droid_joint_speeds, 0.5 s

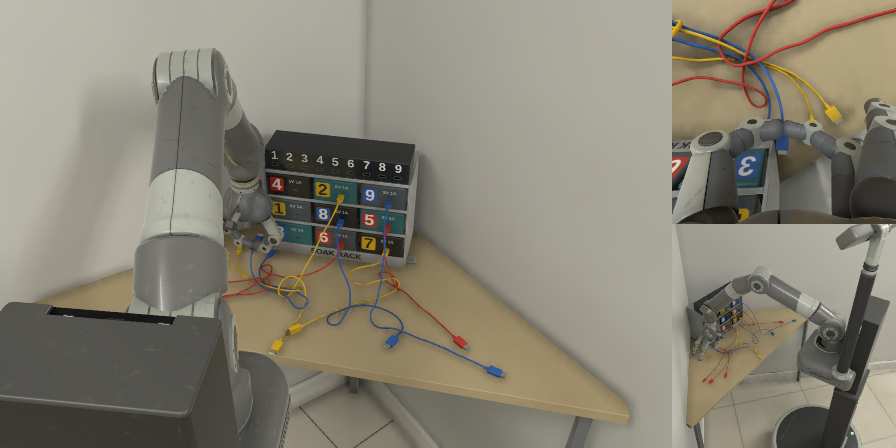R joints -12 60 -5 78 -6 46 -85, 719 96 43, 6 0 -100, 21 98 1, 0, tips 0 -12 158, 30 107 170, 0 7 160, -30 107 170. Torso joints 813. Base. Camera -419 -239 955, 80 10 -59, 12 -99 -1

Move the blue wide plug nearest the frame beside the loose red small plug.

[0.10, -0.19, 0.20, 0.15, -0.15, 0.07, -0.48, 1.00, 0.000, 0.002, -0.002, 0.000, -0.001, 0.000, 0.000, 0.000, 0.000, 0.000, 0.000, 0.000, 0.000, 0.000, 0.000, 0.000]
